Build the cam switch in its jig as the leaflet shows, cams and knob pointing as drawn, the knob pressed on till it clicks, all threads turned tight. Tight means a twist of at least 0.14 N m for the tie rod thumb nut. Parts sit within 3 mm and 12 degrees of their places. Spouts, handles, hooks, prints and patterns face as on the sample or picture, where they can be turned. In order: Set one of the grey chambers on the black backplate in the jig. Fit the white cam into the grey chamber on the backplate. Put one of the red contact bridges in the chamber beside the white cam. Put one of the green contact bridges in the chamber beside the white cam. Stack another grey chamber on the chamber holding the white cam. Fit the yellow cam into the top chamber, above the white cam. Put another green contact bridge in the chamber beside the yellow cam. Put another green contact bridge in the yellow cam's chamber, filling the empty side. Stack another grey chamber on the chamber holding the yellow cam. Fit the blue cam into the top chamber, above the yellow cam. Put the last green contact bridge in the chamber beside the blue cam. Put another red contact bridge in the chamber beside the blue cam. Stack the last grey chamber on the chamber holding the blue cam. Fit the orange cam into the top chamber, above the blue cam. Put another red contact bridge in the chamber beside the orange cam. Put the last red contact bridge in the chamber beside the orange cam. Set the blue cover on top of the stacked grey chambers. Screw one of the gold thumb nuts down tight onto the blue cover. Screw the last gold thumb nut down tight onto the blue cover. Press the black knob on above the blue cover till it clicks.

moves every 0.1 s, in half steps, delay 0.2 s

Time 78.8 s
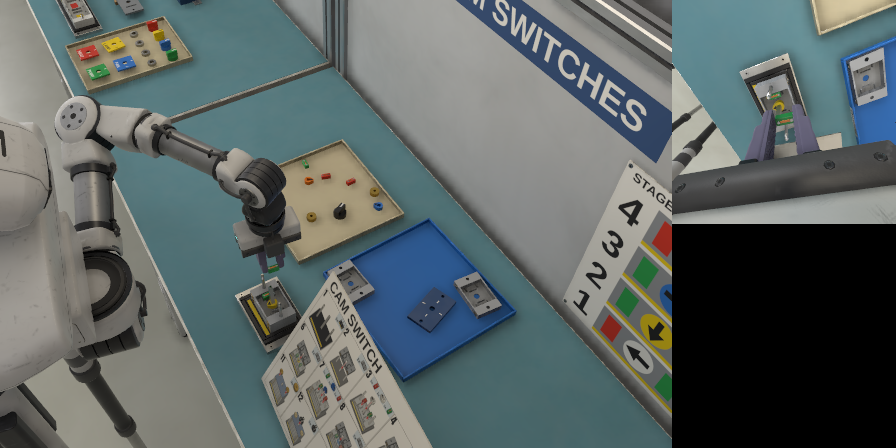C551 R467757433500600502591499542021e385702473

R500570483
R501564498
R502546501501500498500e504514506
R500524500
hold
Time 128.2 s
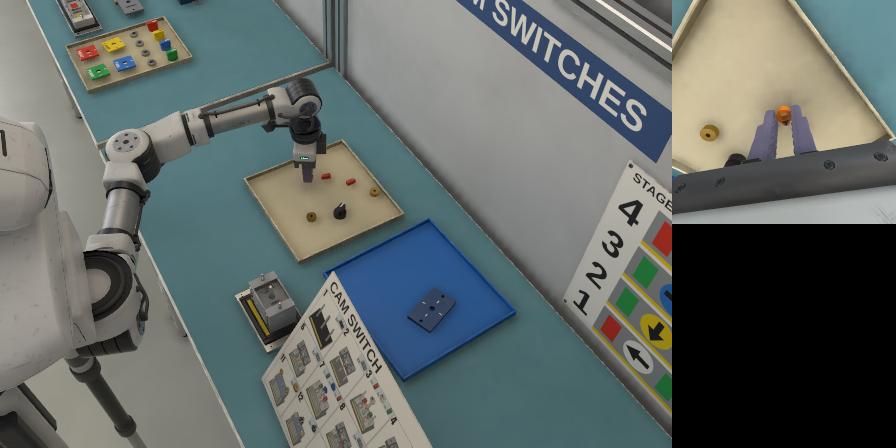C551 R480782518500600501503499600017e397730481

R484462404499484502500
R482474394497482501500e462482493
R482476392498480499500e464480492
R482476392498480499500e469480492
R483478390497482501500e477484493
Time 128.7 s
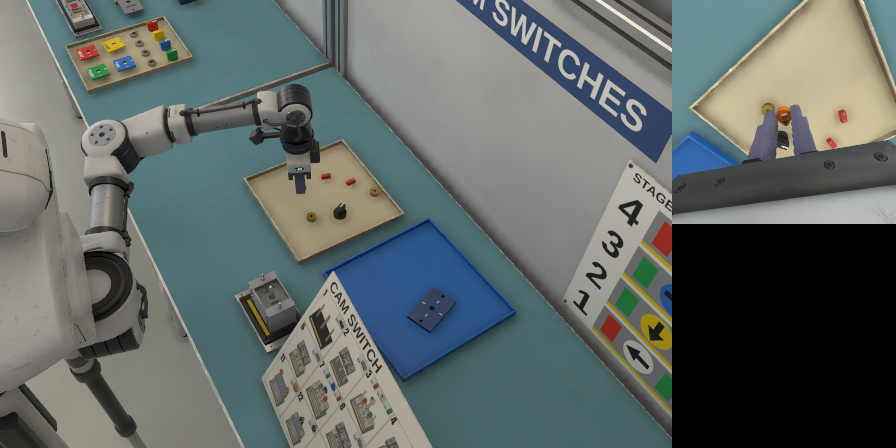C551 R476768495500600502488498599017e389722479

R483476390497482501500e483480493
R483476390500480500500e488478493
R482476392500480500500e491478494
R482476392497482501500e502474494
R483480390497482501500e504470495
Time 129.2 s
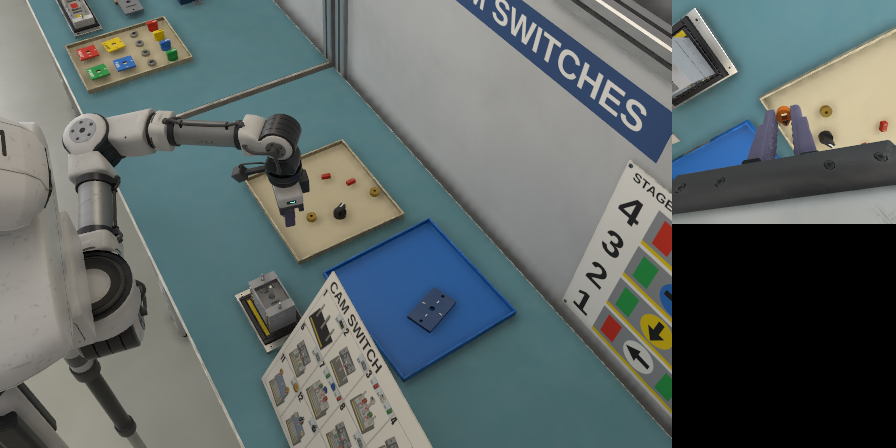C551 R472762467500600502471498596017e383716477

R483486390498480499500e511468494
R483496390498482499500e517470496
R485504397498482499500e525474497
R489508418498486499500e524480499
R492508443498490499500e520486499
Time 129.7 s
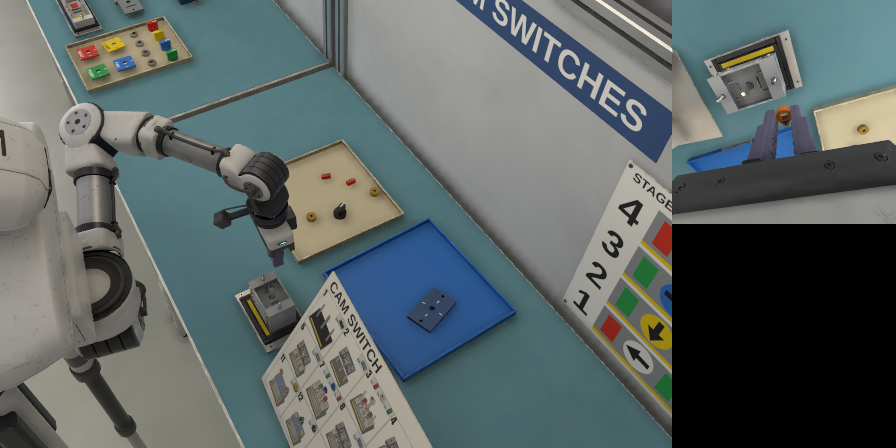C551 R468759441500600502457498590017e385708475

R495504470
hold
hold
R502500501
hold
R500504500
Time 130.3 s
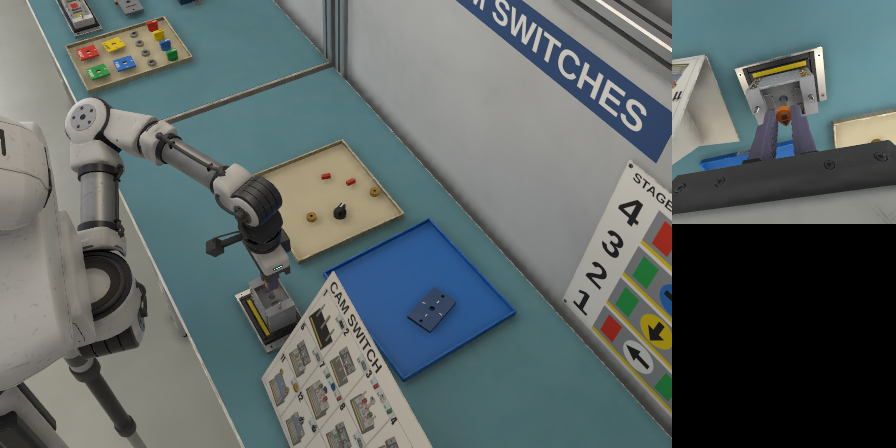C551 R466760428501600501450499587017e388705475

R500510500
R501516498
R501518498
R500522500
R500524500
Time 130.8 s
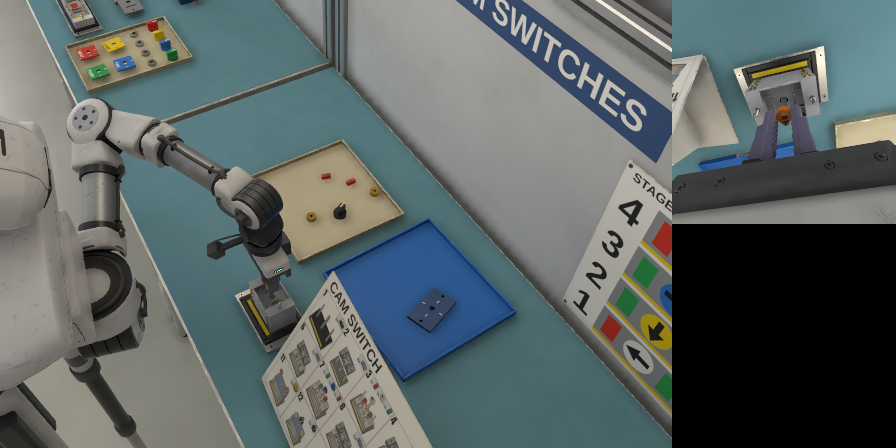C551 R466762428501600501450499587017e389706475

R500526500
R500528500
R500524500
R500518500
hold
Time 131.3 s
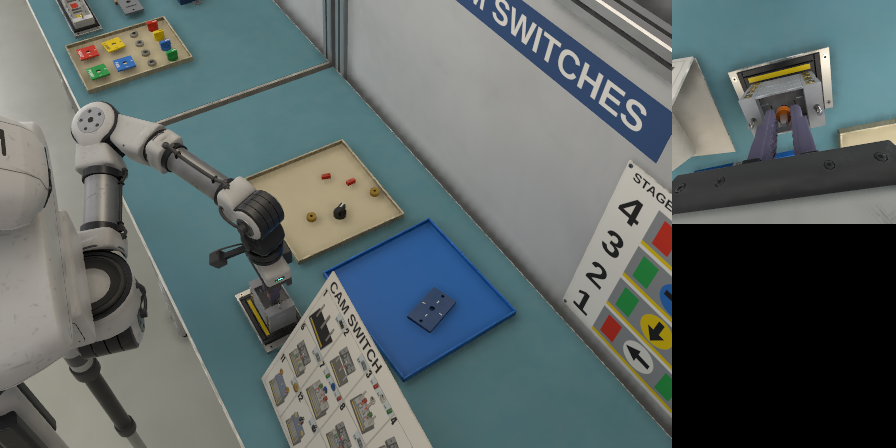C551 R466769428500600501450499587017e390709476

hold
hold
R500502500500500500510
R500502500500500500505
hold
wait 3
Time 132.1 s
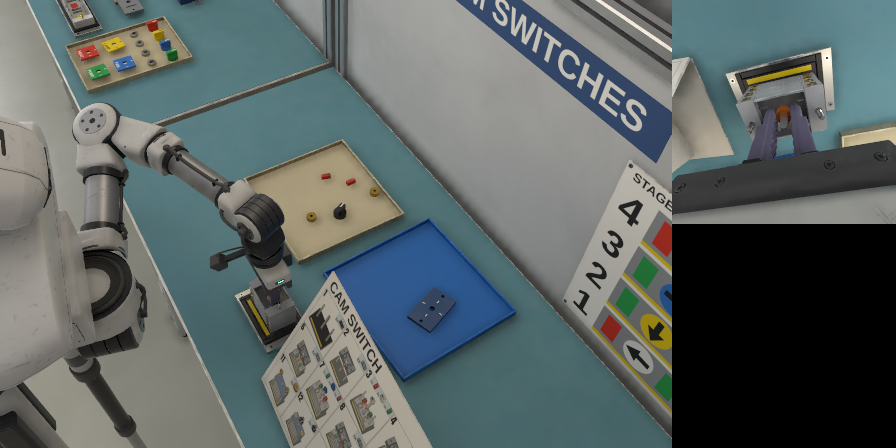C551 R466771428501600501450499587022e390710477

R500492500
R500482500e498486495
R500466500e497480492
R500452500499500502500e497478492
R508446518499508502500
R522450547499524502500
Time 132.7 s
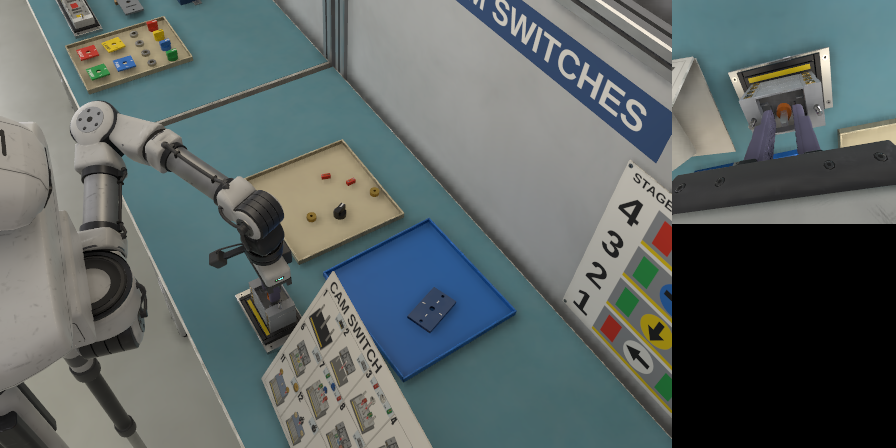C551 R466767428501600501450499587022e389708476

R536468577500538500508
R544492595500546500500e508534512
R548510603500550500500e515538512
R549518605500552500500e518542514
R549524605500552500500e523536511
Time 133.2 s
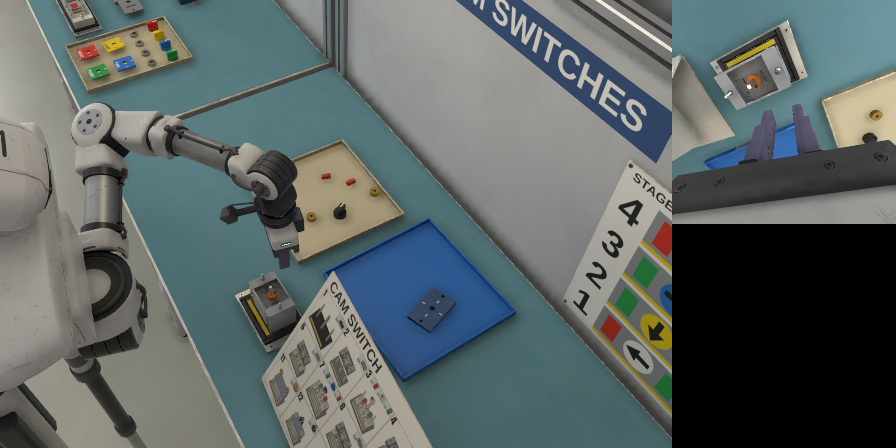C551 R472757442500600500472500596022e390710477

R547528605503550499500
R548530603503550499500
R548530603503550499500
R549528605503552499500e539520505
R549528605502552501500e544514502
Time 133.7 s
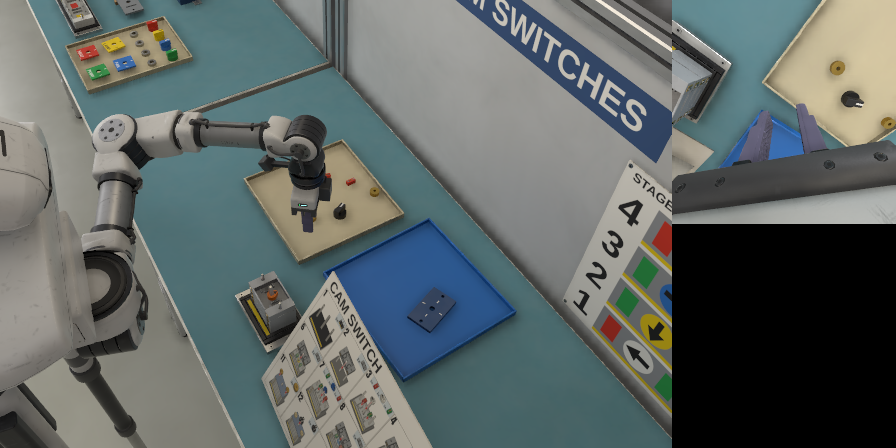C551 R484763469499600500518500598030e396720480

R550528603503550499500e553514502
R550530603503550499500e558516499
R548532603503550499500e562512496
R547536600503550499500
R541536587503542499500
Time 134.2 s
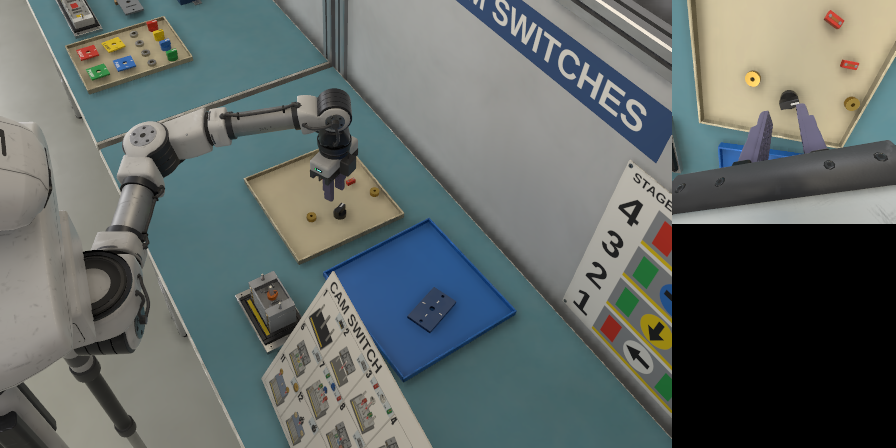C551 R497770497499600500560500580030e409725480

R530536566503532499500
R519526540503520499500
R510512517
hold
hold
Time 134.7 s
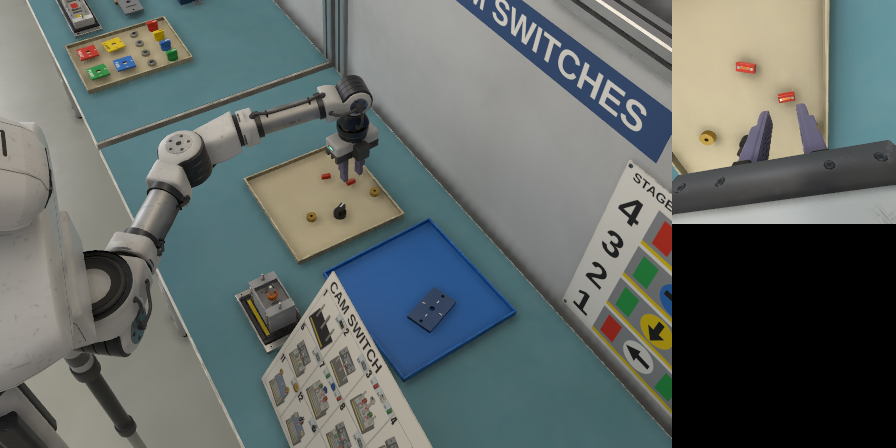C551 R505778515499600500582501557030e424729478

hold
R500516500500502500500
R500532500500504500500
R500536500
R500526500
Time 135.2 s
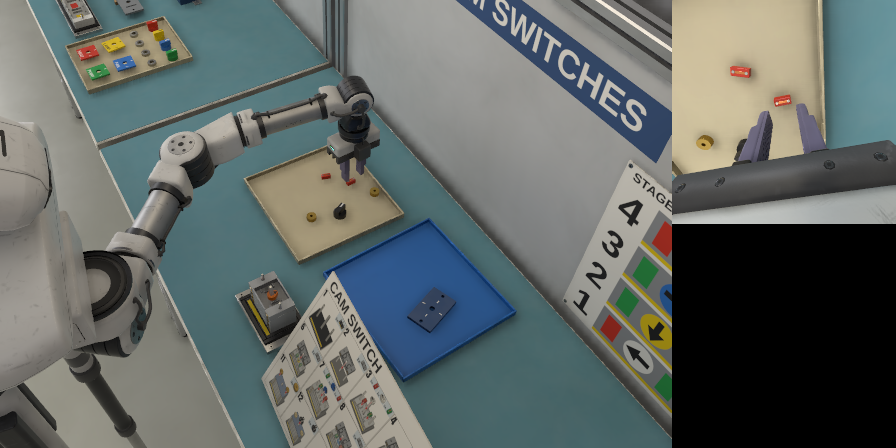C551 R506779517499600501584500555030e424730478

R500514500
hold
hold
R500500500500500500488
hold
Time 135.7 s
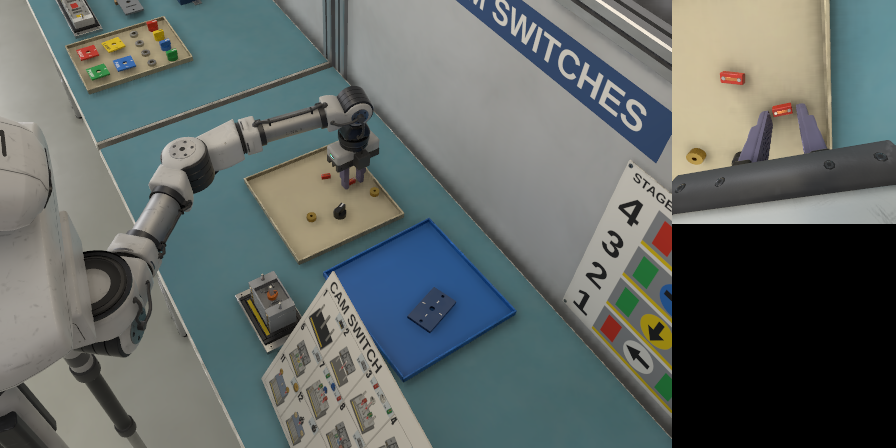C551 R506785517499600501584500554030e424733479

hold
hold
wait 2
R500482500500500500496
R500460496e498474499
R489440479e480464503
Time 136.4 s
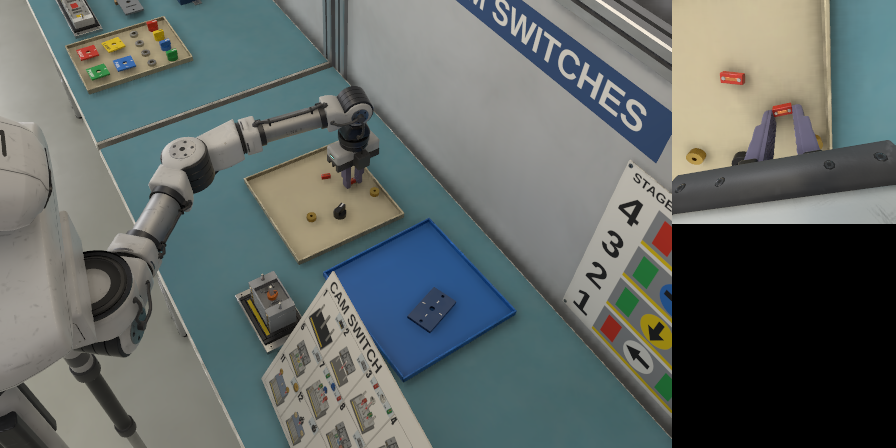C551 R506785517499600501584500554021e424733479

R477432454e459462505
R463442430500502500500
R456460410
R451470401
R450474398497502501500e437492503
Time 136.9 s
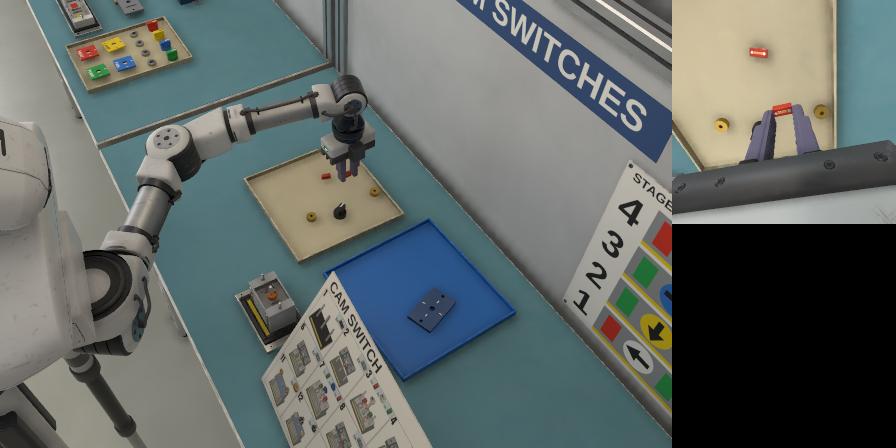C551 R502772508500600502584499554021e417725480

R450474398e446488500
R450472398e449480497
R450474398497502501500e447458492
R450474398e451452489
R450474398e459466490
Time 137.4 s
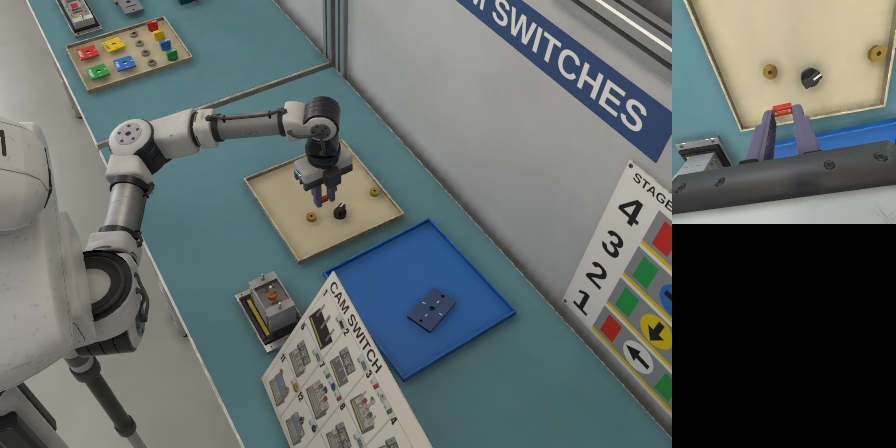C551 R489765482500600502585499553021e400722480

R452474399497502501500e469480492
R452476399e475482492
R452478399e477482493
R451486401e483484493
R454498404497502501500e489488496
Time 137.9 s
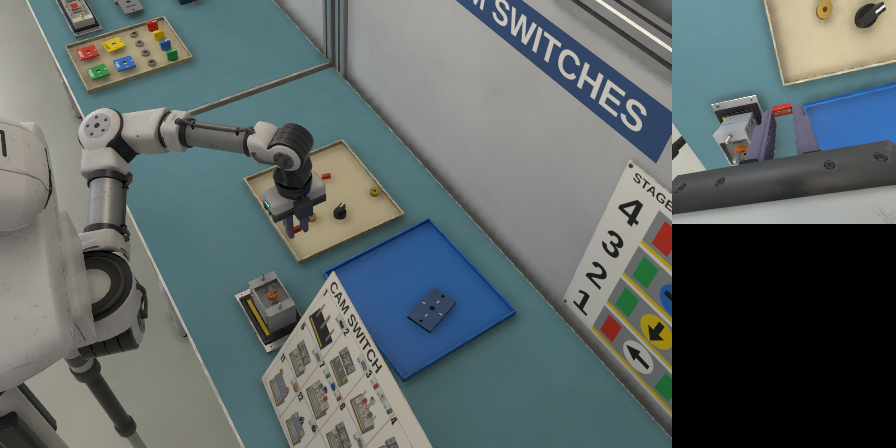C551 R477759458499600501586500551021e390714478

R460520416e494496498
R466536433
R481548460
R493548484500500500500
R501530498
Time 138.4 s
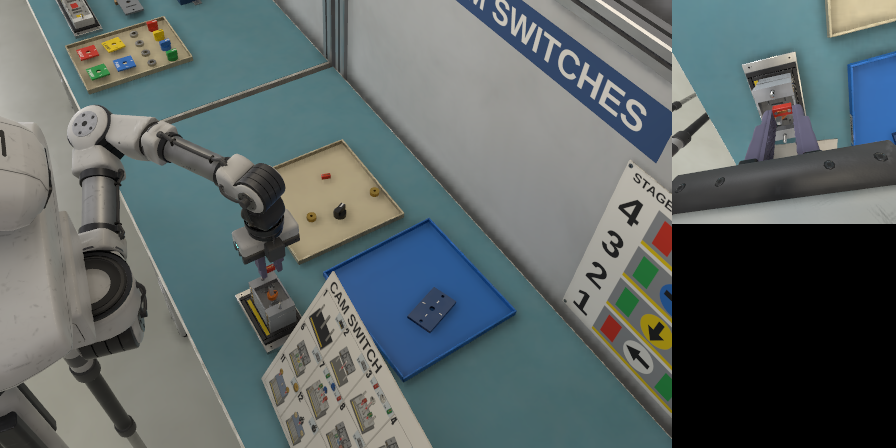C551 R465760433499600501586500550021e387711477

hold
R500500500
hold
R500502500
R500506500
R500510500
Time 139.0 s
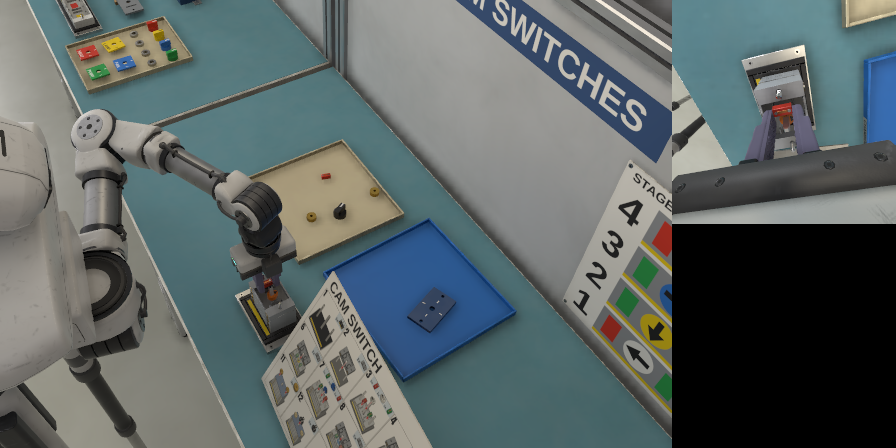C551 R464767431499600501586500550021e388714477

R499510502
R499510502
R499512502
R499514502
R500510500
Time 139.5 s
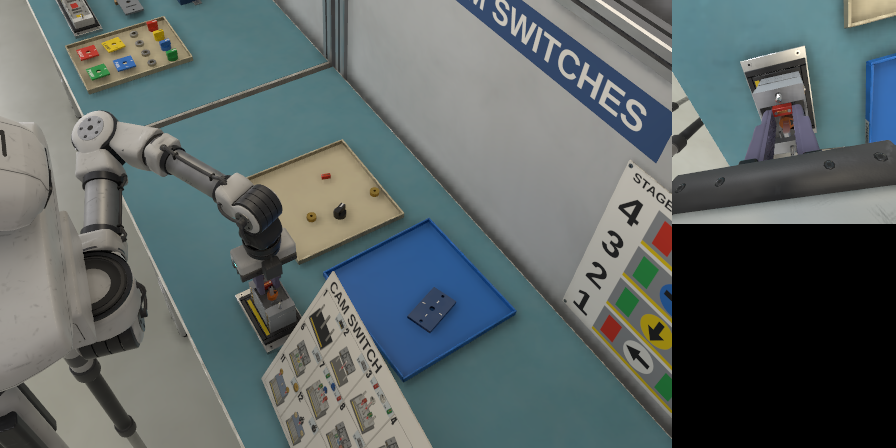C551 R464769431499600501586500550021e387716478

hold
hold
R500502500500500500510
R500502500500500500504
R500496500
R500484500e497486497
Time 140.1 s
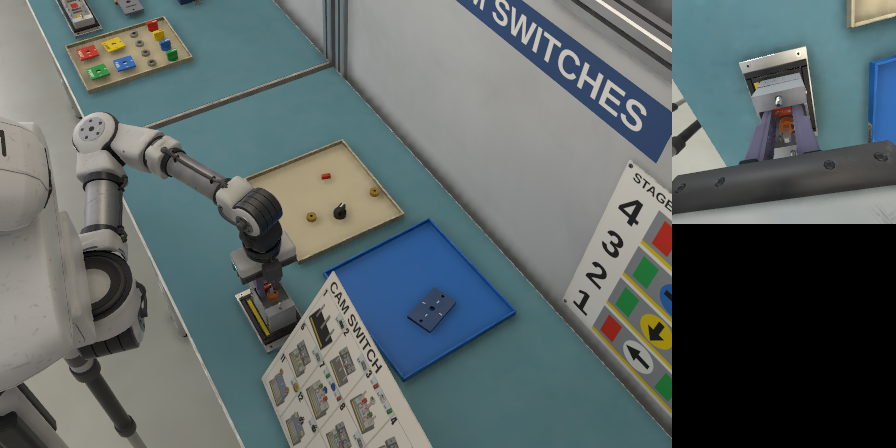C551 R464771431499600501586500550021e387716478

R500466500
R500450500
R506446517498502499500
R516450552500504500500
R523466582500506500505e486502499
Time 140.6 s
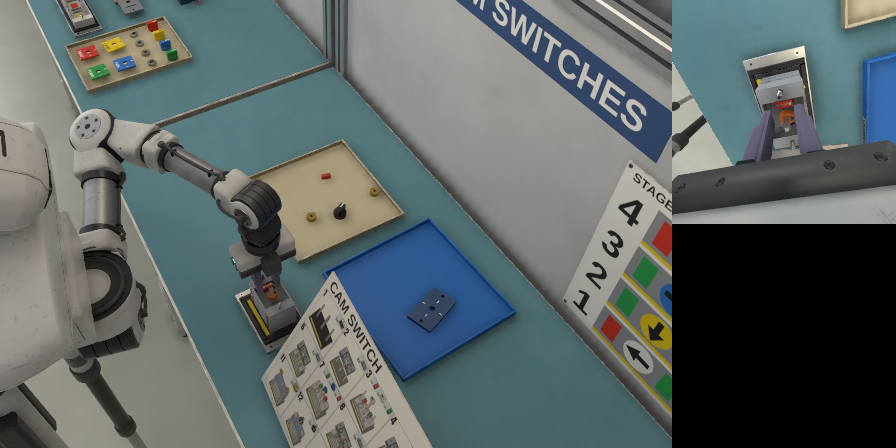C551 R464766431499600501586500550025e387713477

R528490599500508500500e487512501
R531510607500510500500e496524505
R532520609501512498500e502526505
R532524609503510499500
R530528609502510501500
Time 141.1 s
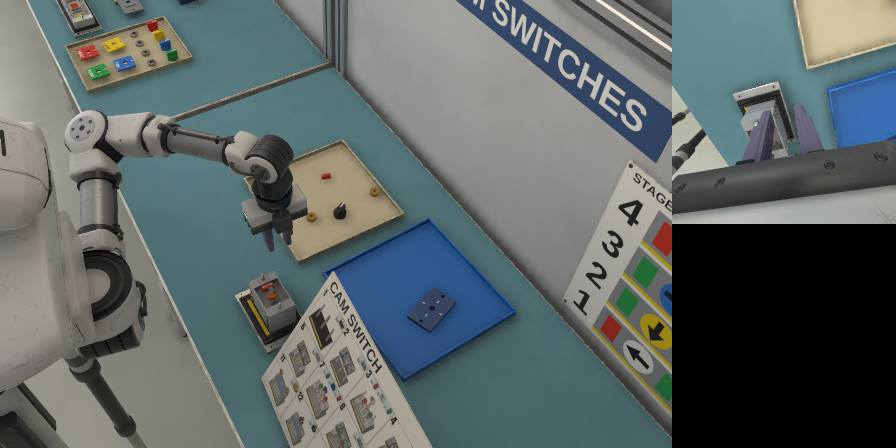C551 R470758452499600500589501545030e385715477

R531530607502510501500
R532530609503510499500e523518507
R532528609503510499500e532512506
R532528609503510499500e538512507
R533530608501510498500e545514507
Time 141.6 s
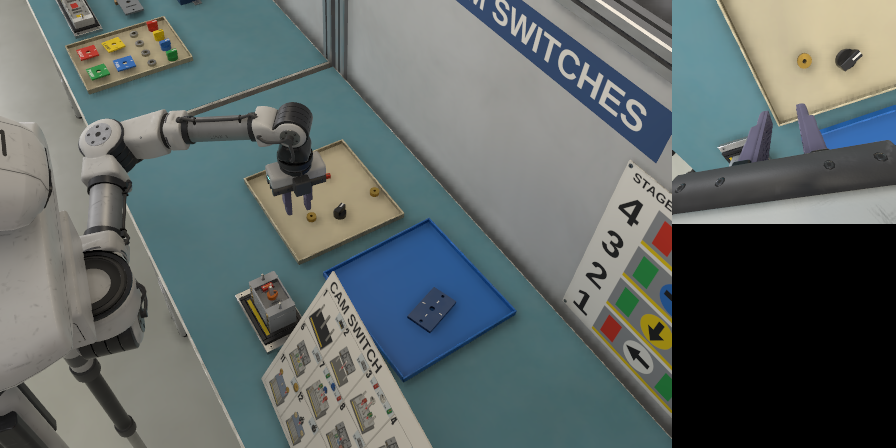C551 R478765480499600500593501536030e389722479

R533530608501510498500
R531532607503510499500
R531536602502510501500
R528536588502508501500
R521534566503506499500e543510500
